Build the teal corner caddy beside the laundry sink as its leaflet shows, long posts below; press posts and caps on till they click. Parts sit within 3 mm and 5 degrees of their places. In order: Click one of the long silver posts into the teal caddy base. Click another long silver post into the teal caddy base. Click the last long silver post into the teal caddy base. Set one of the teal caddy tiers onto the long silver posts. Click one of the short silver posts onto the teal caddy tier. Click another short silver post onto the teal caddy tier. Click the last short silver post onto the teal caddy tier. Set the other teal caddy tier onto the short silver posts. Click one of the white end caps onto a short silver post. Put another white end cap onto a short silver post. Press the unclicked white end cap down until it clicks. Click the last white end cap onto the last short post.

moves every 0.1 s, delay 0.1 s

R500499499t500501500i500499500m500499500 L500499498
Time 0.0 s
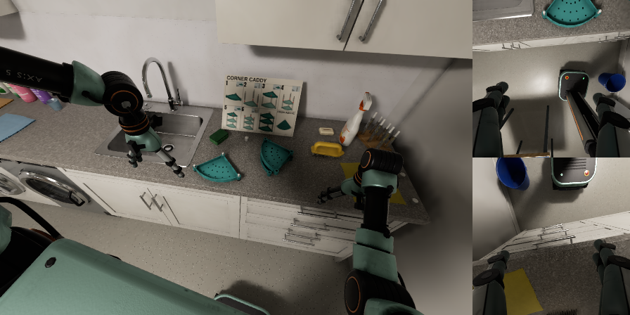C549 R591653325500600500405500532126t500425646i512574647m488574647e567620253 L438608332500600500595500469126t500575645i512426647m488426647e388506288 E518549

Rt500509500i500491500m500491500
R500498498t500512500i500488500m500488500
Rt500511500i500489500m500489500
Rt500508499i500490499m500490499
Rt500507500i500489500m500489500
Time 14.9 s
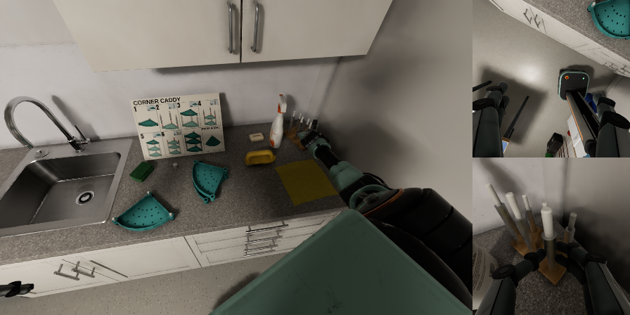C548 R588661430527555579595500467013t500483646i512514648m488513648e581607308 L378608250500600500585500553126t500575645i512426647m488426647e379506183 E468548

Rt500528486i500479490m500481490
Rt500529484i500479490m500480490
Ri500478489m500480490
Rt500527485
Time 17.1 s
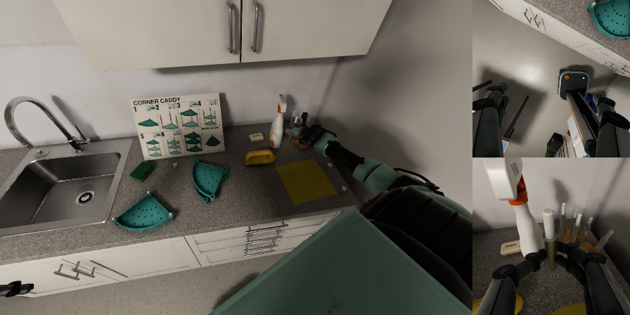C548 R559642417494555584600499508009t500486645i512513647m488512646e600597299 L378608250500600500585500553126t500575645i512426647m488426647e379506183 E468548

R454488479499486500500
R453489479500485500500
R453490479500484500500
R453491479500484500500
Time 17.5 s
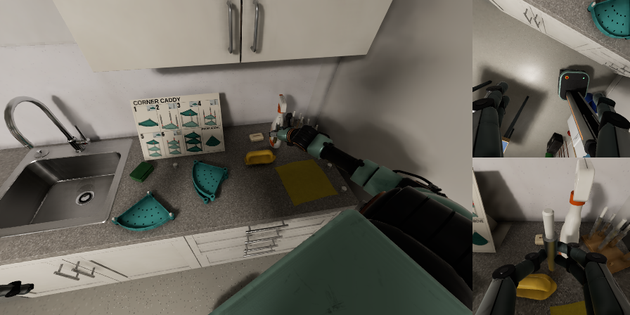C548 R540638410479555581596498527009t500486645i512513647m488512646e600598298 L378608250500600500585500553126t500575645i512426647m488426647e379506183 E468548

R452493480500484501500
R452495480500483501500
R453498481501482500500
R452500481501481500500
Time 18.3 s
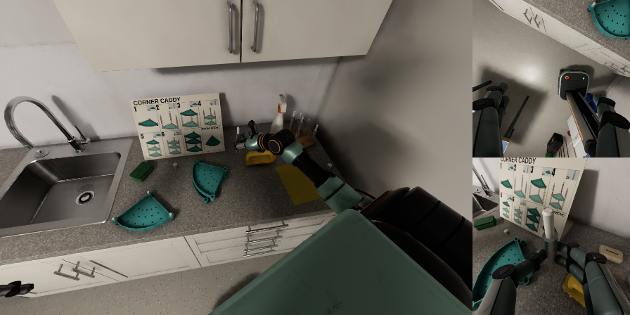C548 R497637393441555559570498571009t500486645i512513647m488512646e580616295 L378608250500600500585500553126t500575645i512426647m488426647e379506183 E468548

R453506481500483500500
R452506480499484500500
R453505481500486500500
R453504480500487499500
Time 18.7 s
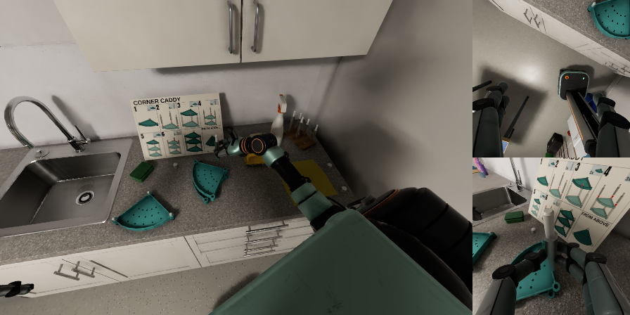C548 R475640384428555543550498586009t500486645i512513647m488512646e562624294 L378608250500600500585500553126t500575645i512426647m488426647e380506183 E468548

R452504479499487499500
R453504480499487500500
R452503479500487500500
R453503479500488499500
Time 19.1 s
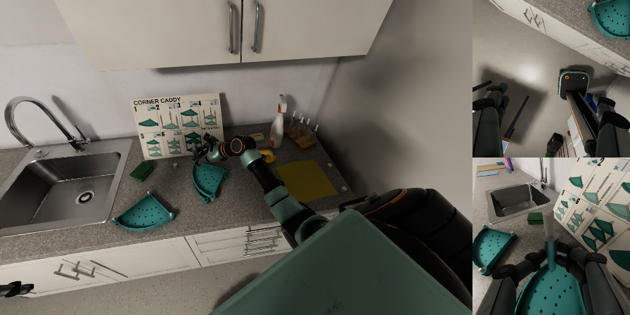C548 R453643376422555528532498595009t500486645i512513647m488512646e542627293 L378608250500600500585500553126t500575645i512426647m488426647e380506183 E468548

R453503479499488499500
R452503479499488500500
R453503479499488500500
R453504479499488499500
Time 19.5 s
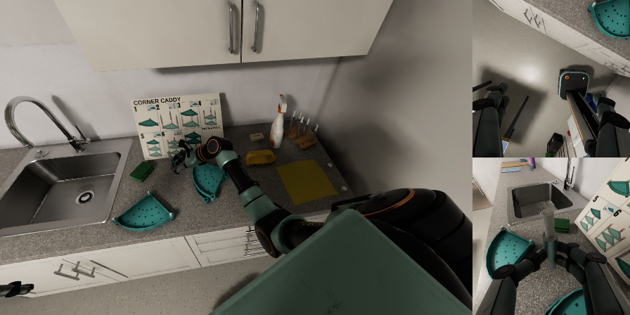C548 R432645366418556513514499599009t500486645i512513647m488512646e524624292 L378608250500600500585500553126t500575645i512426647m488426647e380506183 E468548

R455505480499487499500
R454506480499486500500
R459507482500485500500
R467509485500486499500
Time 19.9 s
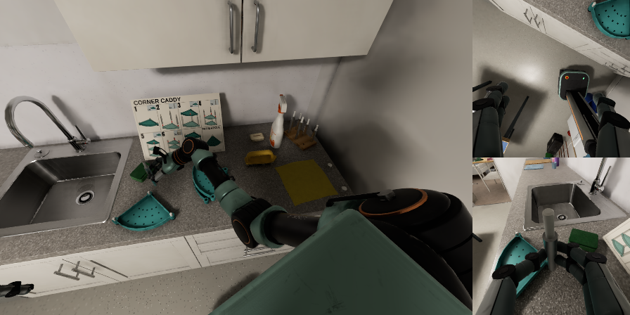C548 R411648357418557495494500600009t500486645i512513647m488512646e509616296 L378608250500600500585500553126t500575645i512426647m488426647e380506183 E468548

R483512492500490499500
R496513497500495500500
R502509499
hold
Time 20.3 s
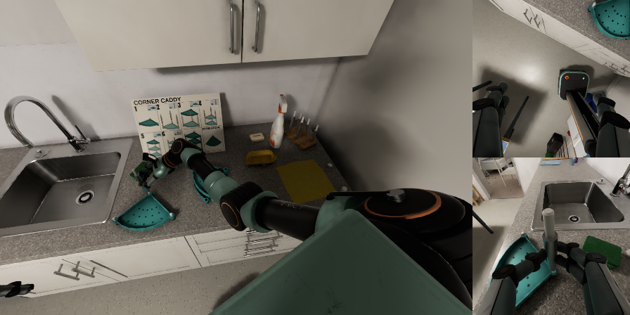C548 R404654354420558484481500598009t500486645i512513647m488512646e502607303 L378608250500600500585500553126t500575645i512426647m488426647e380506183 E468548

Rt500526486i500477489m500480491
hold
hold
R502499500
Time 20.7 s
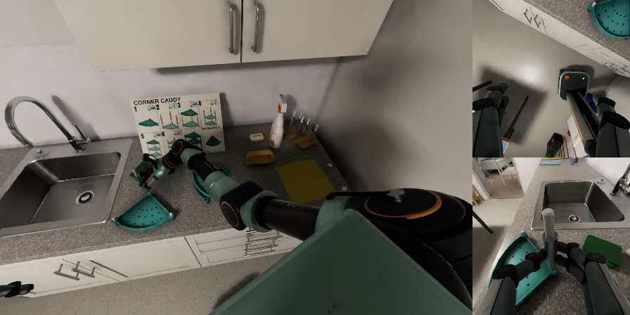C548 R404654354420558485481500598009t500486645i512513647m488512646e502607303 L378608250500600500585500553126t500575645i512426647m488426647e380506183 E468548

R502500501
R503502501
R503503500
R502504499
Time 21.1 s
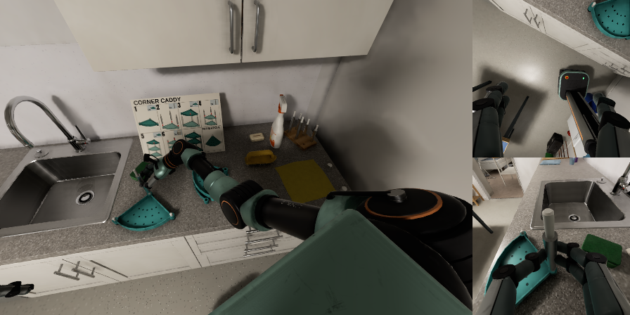C548 R404655354420558485481500598009t500486645i512513647m488512646e502606303 L378608250500600500585500553126t500575645i512426647m488426647e380506183 E468548

R501504499
R502504500
R502504500
R502504499
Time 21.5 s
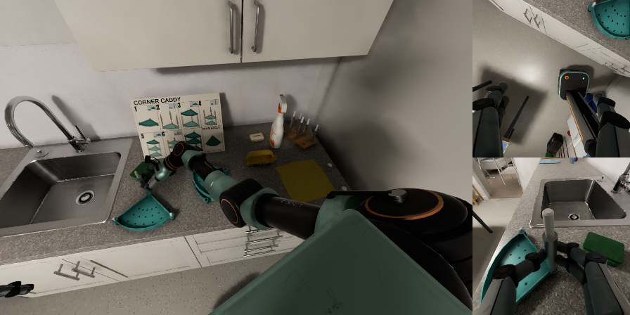C548 R404658354420558485481500598009t500486645i512513647m488512646e502605304 L378608250500600500585500553126t500575645i512426647m488426647e380506183 E468548

R502504499
R502504499
R502506499
R503508499
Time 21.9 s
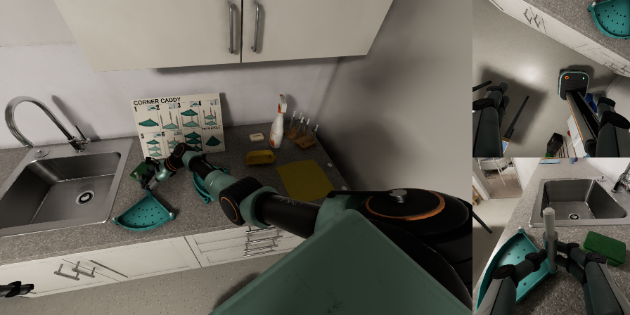C548 R403659355419557485481500598009t500486645i512513647m488512646e501605305 L378608250500600500585500553126t500575645i512426647m488426647e380506183 E468548

R503510499
R503512499
R503514499
R503516498500500499500
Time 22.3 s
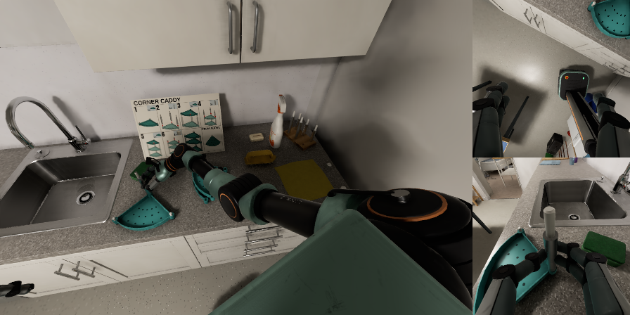C548 R402659356419556485481499598009t500486645i512513647m488512646e500603307 L378608250500600500585500553126t500575645i512426647m488426647e379506184 E468548

R501500501500500500500
hold
R499501501
hold
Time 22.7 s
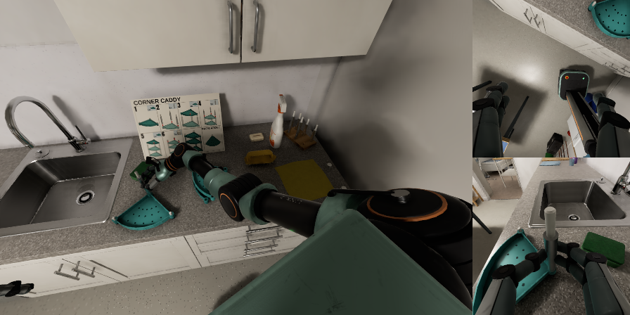C548 R403659356419556485481499598009t500486645i512513647m488511646e501603307 L378608250500600500585500553126t500575645i512426647m488426647e380505184 E468548

hold
hold
R502500499t500522489i500481492m500483493
R501499499t500509497i500493498m500493498
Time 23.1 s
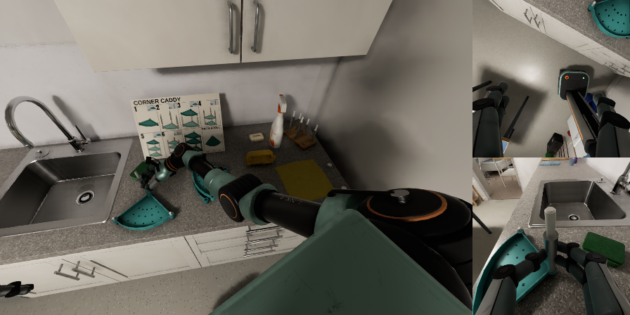C548 R403659355419556485481499598009t500486645i512513647m488512646e500603307 L378608250500600500585500553126t500575645i512426647m488426647e379506184 E468548

Rt500499500i500501500m500501500
Rt500498500i500502500m500502500
Rt500497500i500503500m500503500
Rt500497500i500504500m500504500
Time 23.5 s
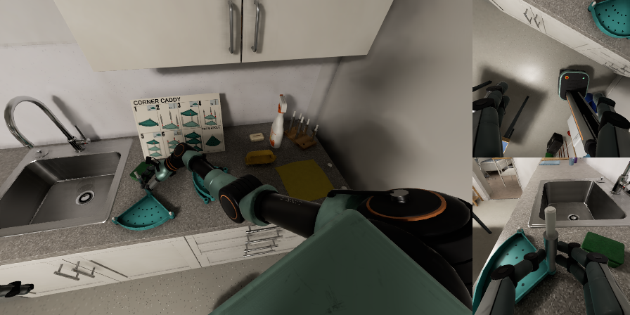C548 R403659355419556485481499598014t500483645i512516647m488513646e501604306 L378608250500600500585500553126t500575645i512426647m488426647e380506183 E468548

Rt500492500i500507500m500509500
Ri500506499
Rt500496500
hold
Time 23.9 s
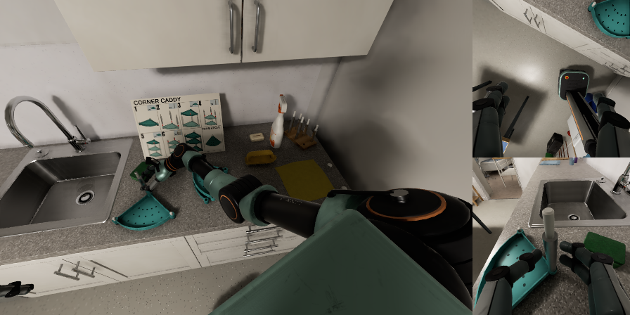C548 R403659355419556485481499598028t500476645i512522647m488521646e501604306 L378608250500600500585500553126t500575645i512426647m488426647e380506183 E468548

R503498500
R504498499
hold
R502499499
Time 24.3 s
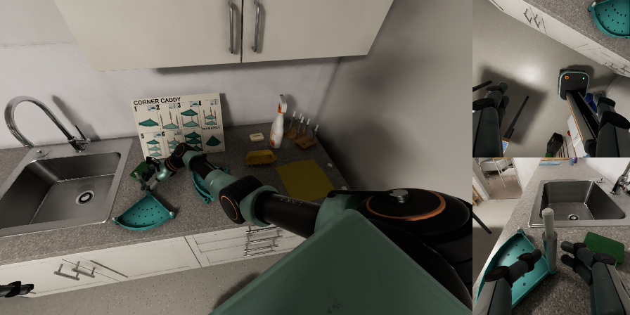C548 R403659355419556485481499598029t500476645i512523646m488523647e501604305 L378608250500600500585500553126t500575645i512426647m488426647e380506183 E468548

hold
hold
R512492501
R522486503500501500500
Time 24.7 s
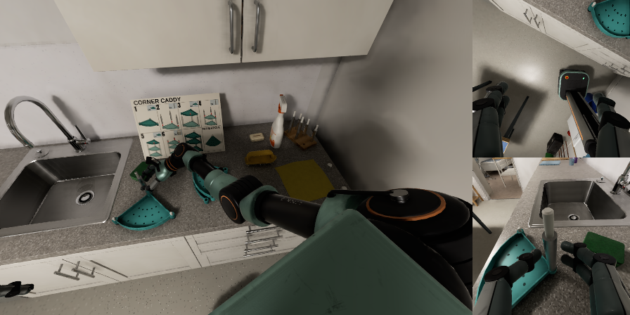C548 R404658355419556485481499598029t500476645i512523646m488523647e501604306 L378608250500600500585500553126t500575645i512426647m488426647e380506183 E468548

R531485506500505500500
R535486508500510500500
R541490511500513501500
R546494515500515501500
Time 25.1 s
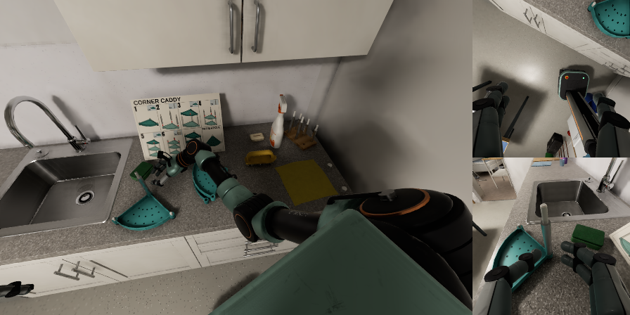C548 R420652360418557496495499600029t500477645i512523646m488523647e514618296 L378608250500600500585500553126t500575645i512426647m488426647e380506183 E468548

R547497518500515501500
R549498520500515501500
R548499519500515501500
R549499519500514500500
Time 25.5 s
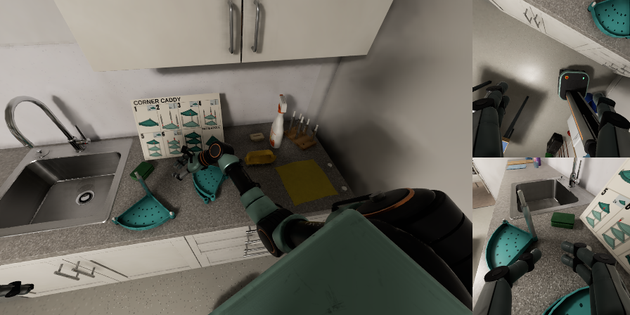C548 R440652368419556515518499598029t500477645i512523646m488523647e530626292 L378608250500600500585500553126t500575645i512426647m488426647e380506183 E468548

R548499519500514500500
R547499519500514501500
R548500519500514501500
R548499519500514500500
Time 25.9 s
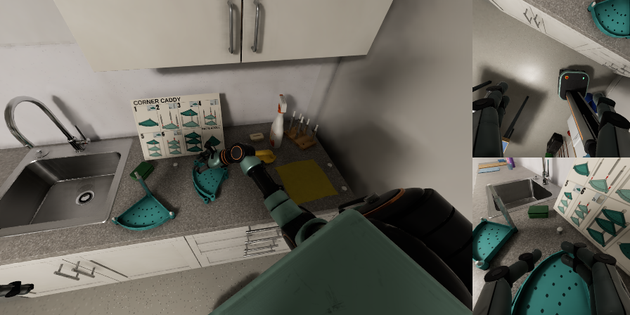C548 R459651376422556530536500593029t500477645i512523646m488523647e542627291 L378608250500600500585500553126t500575645i512426647m488426647e380506183 E468548

R548499519501515500500
R548500518501515501500
R548500518501515501500
R547499518500516500500
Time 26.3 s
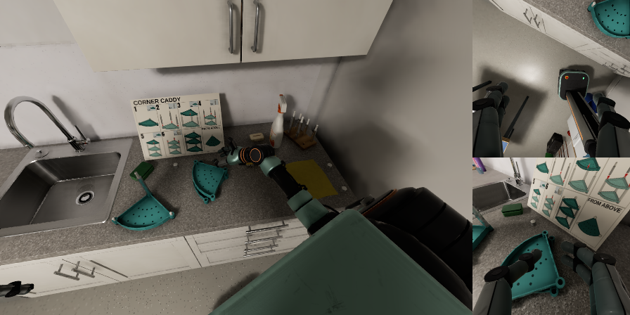C548 R482651386432555549558499582029t500477645i512523646m488523647e564625290 L378608250500600500585500553126t500575645i512426647m488426647e379506183 E468548

R547498518500517500500
R546498518501517500500
R547498518501518500500
R548498517501518500500
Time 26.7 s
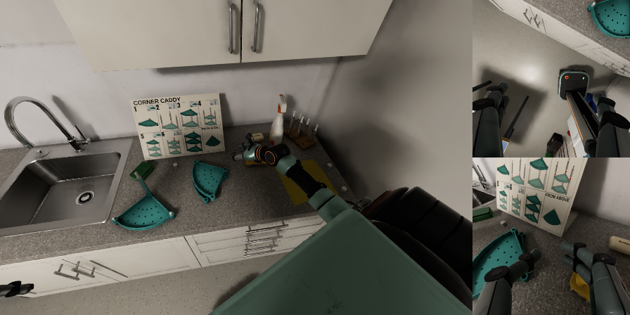C548 R501651394445555563575499566029t500477645i512523646m488523647e575621290 L378608250500600500585500553126t500575645i512426647m488426647e379506183 E468548

R547498517501517500500
R548498518501518500500
R547497517500518500500
R547497517500517500500
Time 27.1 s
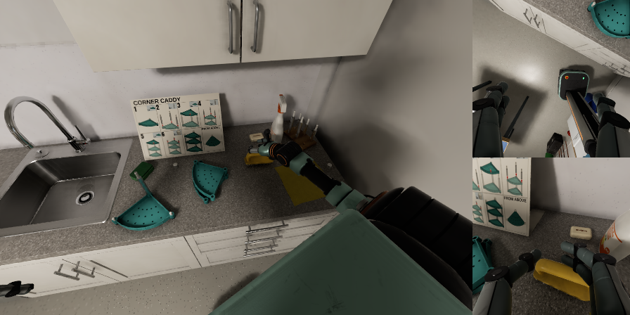C548 R522650402463554575589499545029t500477645i512523646m488523647e586615291 L378608250500600500585500553126t500575645i512426647m488426647e379506183 E468548

R546498517500515500500
R547498518500514500500
R548497519501513500500
R547497518501512500500
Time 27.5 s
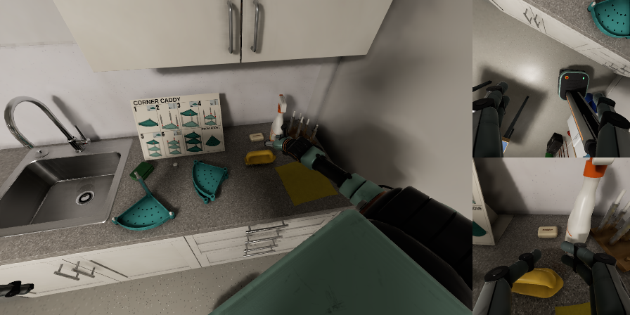C548 R542650410480554582597499524029t500477645i512523646m488523647e593607294 L378608250500600500585500553126t500575645i512426647m488426647e379506183 E468548

R547498518500512500500
R546499519500512500500
R545499520500512501500
R543500521500513501500
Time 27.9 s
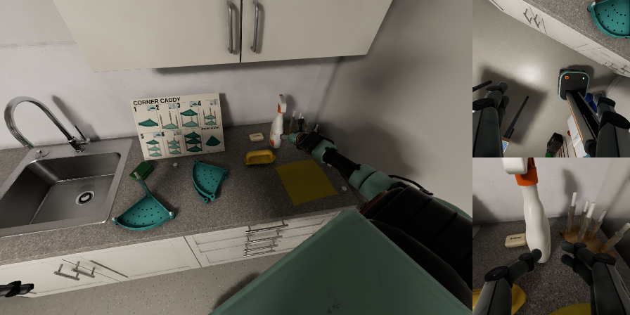C548 R563649419495554584600500506029t500477645i512523646m488523647e597601298 L378608250500600500585500553126t500575645i512426647m488426647e379506183 E468548

R538502521500514500500
R530504519500514500500
R517506517500510500500
R507508514500505499500
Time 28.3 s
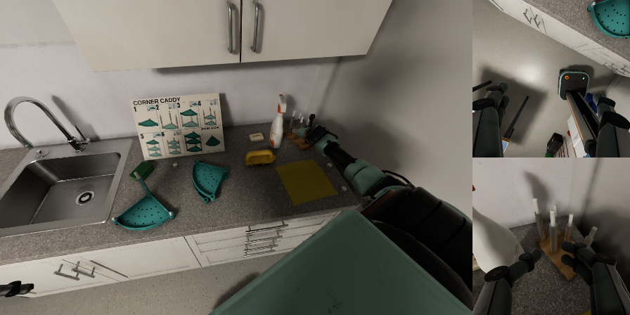C548 R579651429510554583599501487029t500477645i512523646m488523647e591602303 L378608250500600500585500553126t500575645i512426647m488426647e379506183 E468548

R501505508
hold
hold
hold
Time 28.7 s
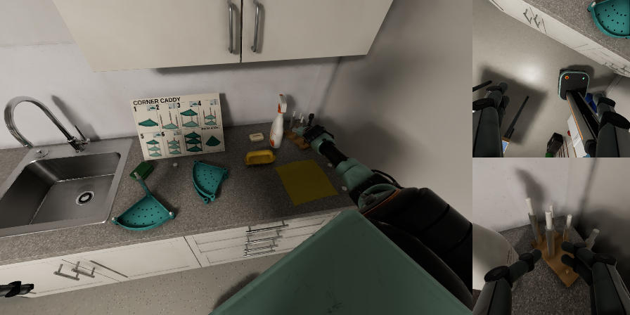C548 R580653432513554583599500485029t500477645i512523646m488523647e586605306 L378608250500600500585500553126t500575645i512426647m488426647e379506183 E468548

hold
hold
R499499499
R498500499
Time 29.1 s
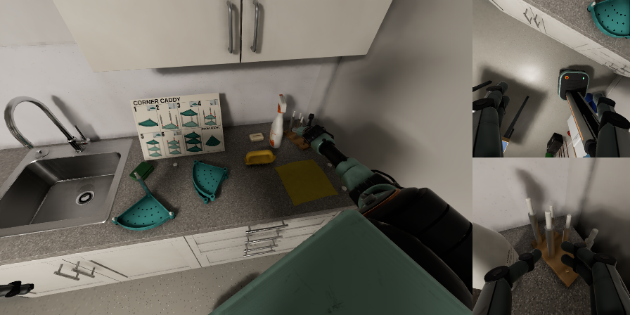C548 R580653432513554583599500485029t500477645i512523646m488523647e585605306 L378608250500600500585500553126t500575645i512426647m488426647e379506183 E468548

hold
hold
R501502505
R502507513
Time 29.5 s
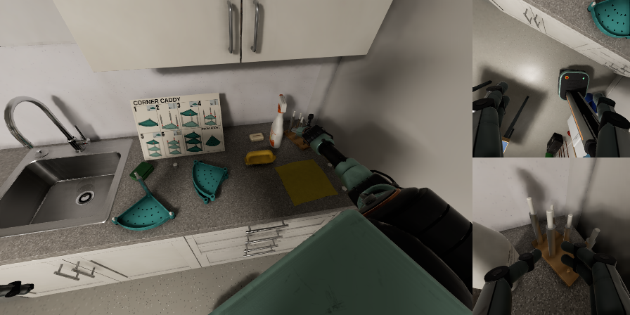C548 R579653432513554583599500485029t500477645i512523646m488523647e585605306 L378608250500600500585500553126t500575645i512426647m488426647e379506183 E468548

R503511518500501501500
R503512520
R503511517
R502508511
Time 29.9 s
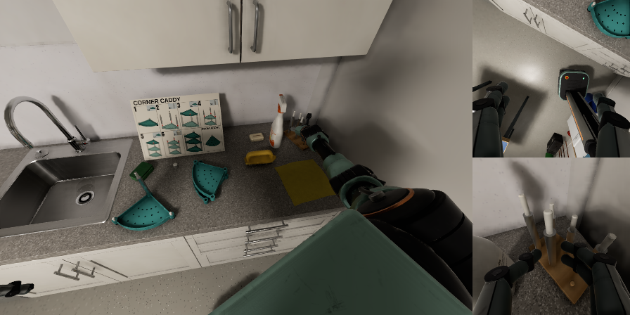C548 R581659441513555583599501484029t500477645i512523646m488523647e575605314 L378608250500600500585500553126t500575645i512426647m488426647e379506183 E468548

R501503505
hold
hold
hold
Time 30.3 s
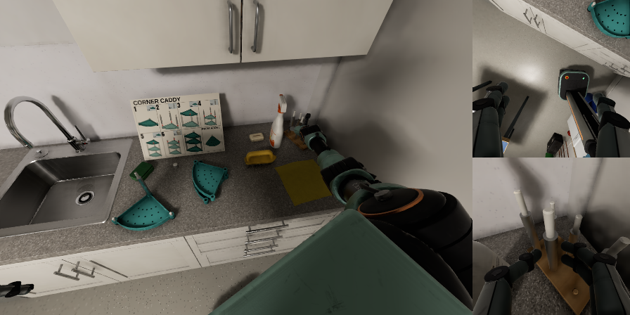C548 R581661443513554583599501484029t500477645i512523646m488523647e569603319 L378608250500600500585500553126t500575645i512426647m488426647e379506183 E468548

hold
hold
Rt500505500i500496500m500495500
hold
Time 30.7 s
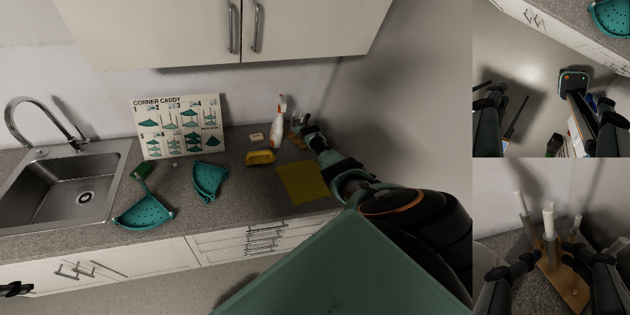C548 R581661443513555583599501484029t500477645i512523646m488523647e569603319 L378608250500600500585500553126t500575645i512426647m488426647e379506183 E468548

Ri500496500
Rt500505500i500495500m500495500
Rt500504500m500495500
Rt500504500i500496500m500495500
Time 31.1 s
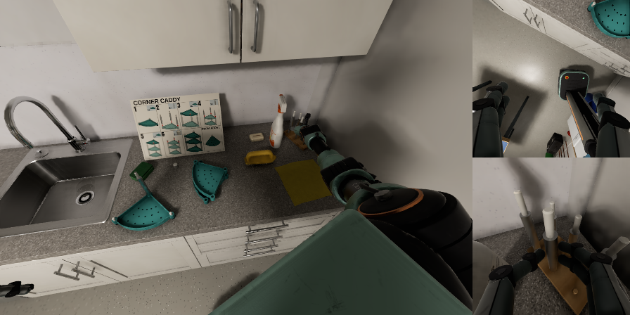C548 R581660443513555583599501484017t500483645i512518646m488517647e569603319 L378608250500600500585500553126t500575645i512426647m488426647e379506183 E468548

Rt500505500i500495500m500495500
Rt500499500i500499500m500495500
Rt500510496i500493497m500493497
Rt500520490i500485493m500485493
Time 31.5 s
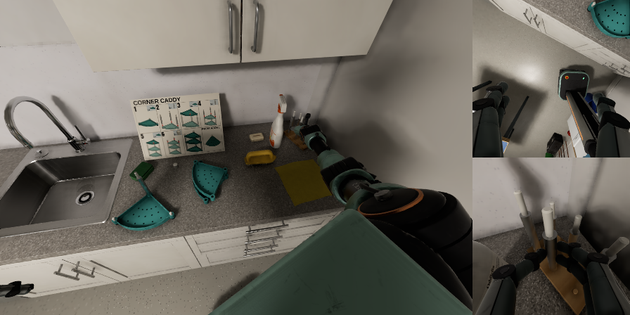C548 R581660443513554583599501484014t500484646i512516647m488513647e569603319 L378608250500600500585500553126t500575645i512426647m488426647e379506183 E468548

Rt500528484i500479490m500480489
Ri500480491m500481491
Ri500479491m500481491
hold
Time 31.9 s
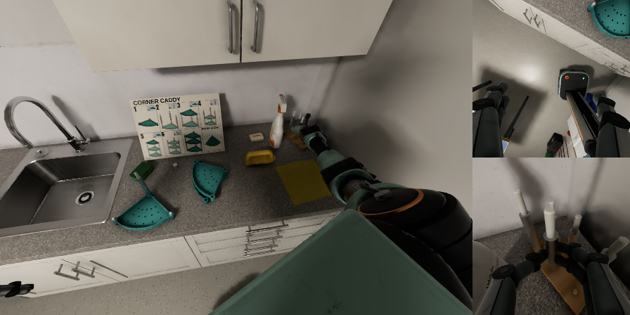C548 R581661443513555583599501484009t500487644i512515646m488512646e569603319 L378608250500600500585500553126t500575645i512426647m488426647e379506183 E468548

Rt500525487
Rm500480491
hold
R500492499
R500480499
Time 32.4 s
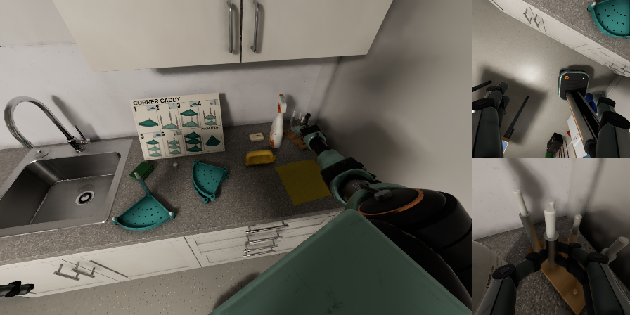C548 R581660443513555583599501484009t500487644i512515646m488512646e570603319 L378608250500600500585500553126t500575645i512426647m488426647e379506183 E468548

R498474492500497499500
R494479479500491497500
R488487466499488496500
R482492457499489495500
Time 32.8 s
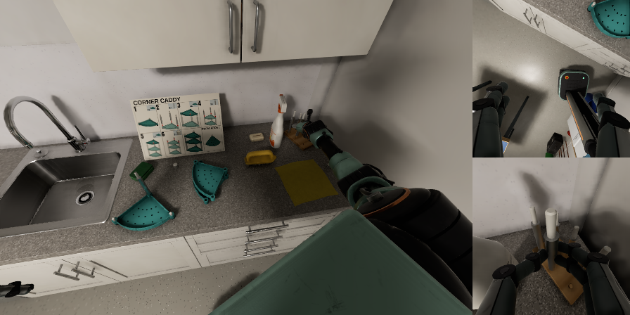C548 R579652437508554583600497492009t500487644i512515646m488512646e580604312 L378608250500600500585500553126t500575645i512426647m488426647e379506183 E468548

R477496452499490494500
R475499451499492495500
R473500452499493495500
R473500454499493495500
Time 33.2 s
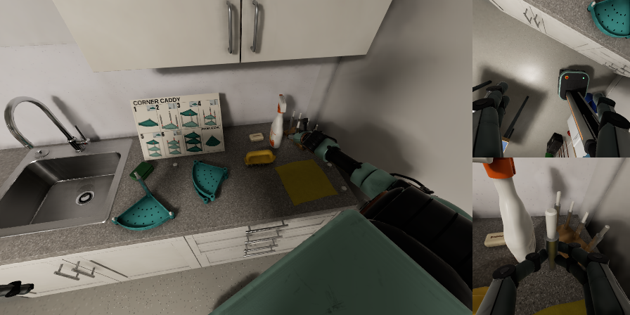C548 R568651417502555583599489505009t500487644i512515646m488512646e597601299 L378608250500600500585500553126t500575645i512426647m488426647e379506183 E468548

R473500454499494495500
R472500455499494495500
R470500457499492495500
R467501458499491495500i500478490
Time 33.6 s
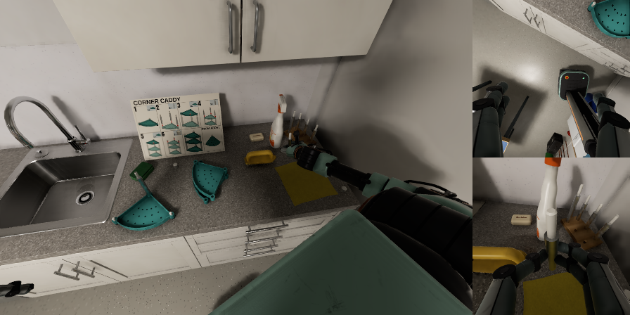C548 R556651398498556582597481515009t500487644i512515646m488512646e605596291 L378608250500600500585500553126t500575645i512426647m488426647e379506184 E468548

R464501462498491496500
R460500465498489496500
R457499469498487497500
R455498474498485498500
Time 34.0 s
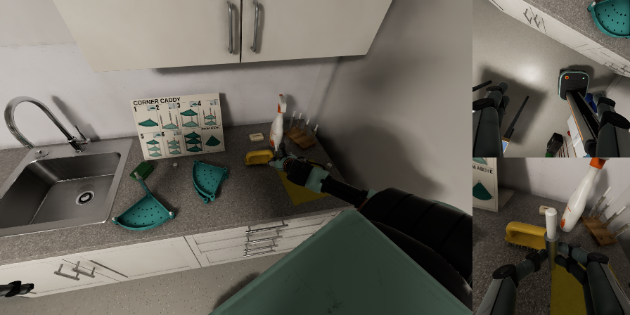C548 R536651380487559580591475533009t500487644i512515646m488512646e602605281 L378608250500600500585500553126t500575645i512426647m488426647e379506184 E468548

R453498478498483499500
R454498482497483500500
R455497485497482501500
R457497487497481501500
